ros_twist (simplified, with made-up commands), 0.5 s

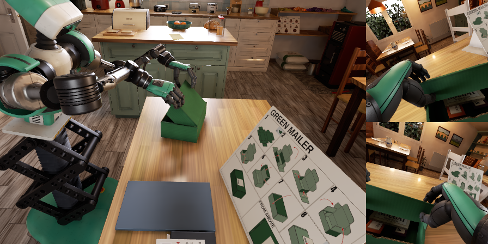R 546 -16 967, 40 21 -89, 88 -36 31, 31, tips 14 26 124, 21 69 125, 4 74 125, -12 67 122, -27 69 109. L 595 162 964, 24 -39 -89, -95 10 -30, 40, tips 15 -19 124, 21 -74 126, 4 -74 126, -12 -74 121, -27 -76 109. Base. Camera 570 -871 1400, 1 85 -52, 100 0 3

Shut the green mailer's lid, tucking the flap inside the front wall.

right_twist: {linear: {x: -0.033, y: 0.009, z: -0.047}, angular: {x: -0.07, y: -0.31, z: 0.01}}
right_gripper: {position: 0.031}
right_thumb: {thumb_x: 0.000, thumb_y: -0.004, thumb_z: 0.000}
right_index: {index_x: 0.002, index_y: 0.005, index_z: 0.001}
right_middle: {middle_x: 0.000, middle_y: 0.005, middle_z: -0.001}
right_ring: {ring_x: 0.000, ring_y: 0.004, ring_z: 0.000}
right_little: {little_x: 0.000, little_y: 0.005, little_z: 0.000}
left_twist: {linear: {x: -0.033, y: 0.008, z: -0.047}, angular: {x: -0.07, y: -0.32, z: 0.00}}
left_gripper: {position: 0.039}
left_thumb: {thumb_x: 0.000, thumb_y: -0.005, thumb_z: 0.000}
left_index: {index_x: 0.000, index_y: 0.000, index_z: 0.000}
left_middle: {middle_x: 0.000, middle_y: -0.003, middle_z: -0.002}
left_ring: {ring_x: 0.000, ring_y: 0.000, ring_z: 0.000}
left_little: {little_x: 0.000, little_y: 0.000, little_z: 0.000}
cmd_vel: {linear: {x: 0.000, y: 0.000}, angular: {z: 0.000}}
